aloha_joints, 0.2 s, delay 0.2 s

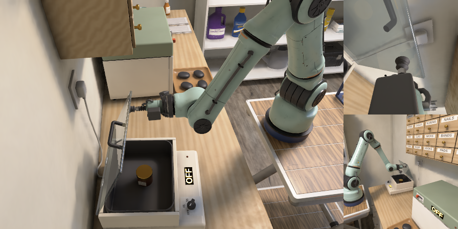R joints -30 25 -12 127 27 -59 -93, 845 8 317, 100 -6 -6, 5 -10 99, 40. Camera 801 586 854, -10 -71 -70, -99 13 1
[-0.532, 0.431, -0.201, 2.213, 0.480, -1.023, -1.627, 1.00]

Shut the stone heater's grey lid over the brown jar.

[-0.538, 0.289, -0.198, 2.273, 0.516, -0.654, -1.651, 1.00]
